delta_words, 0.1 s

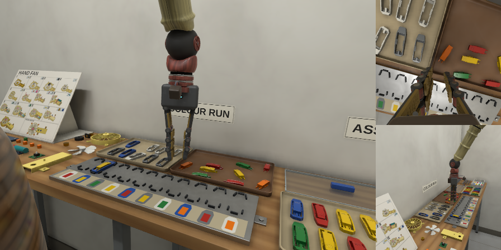R -18 200 550, -1 100 0, 100 1 -7, 25. Base. Camera 267, 1 22 98, 100 -4 0

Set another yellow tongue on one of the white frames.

R right 62 down 3 away 1 ccw 6 B500500500
